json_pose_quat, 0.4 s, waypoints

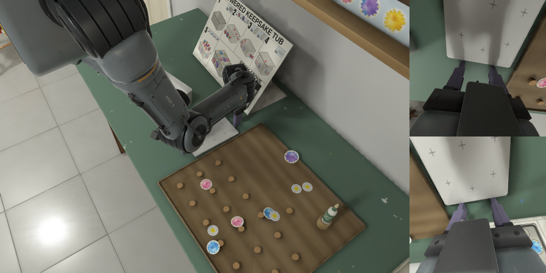R 430 -130 16, 0 0 -100, 8 100 0, 58. L 212 -115 15, 0 0 -100, -8 -100 0, 56. Base. Camera -90 -682 923, 34 48 -81, 80 -60 -1
{"right": {"position": [0.430, -0.130, 0.016], "rotation": [0.000, -0.038, -0.999, -0.002], "gripper": 0.058}, "left": {"position": [0.212, -0.115, 0.015], "rotation": [0.000, -0.999, 0.038, 0.000], "gripper": 0.056}, "base": [0.000, 0.000, 0.000]}

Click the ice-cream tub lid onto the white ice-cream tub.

{"right": {"position": [0.425, -0.130, 0.023]}, "left": {"position": [0.215, -0.116, 0.022], "rotation": [0.000, -0.999, 0.033, 0.000]}}
